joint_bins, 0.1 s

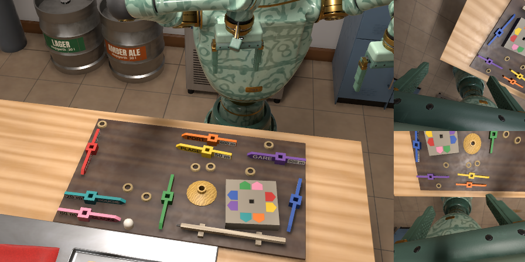R joints 138 33 -92 107 -96 122 -145, 395 -119 1169, -1 0 -100, -1 -100 0, 96. L joints 143 43 -111 95 162 -120 89, 480 240 1153, 0 0 -100, 0 -100 0, 110. Torso joints 273. Base. Camera 1269 -294 1890, -67 6 -74, 9 100 -1

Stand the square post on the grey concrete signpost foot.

123 129 126 126 126 126 137 129 128 128 128 128 128 128 128 255 128 128 128 128
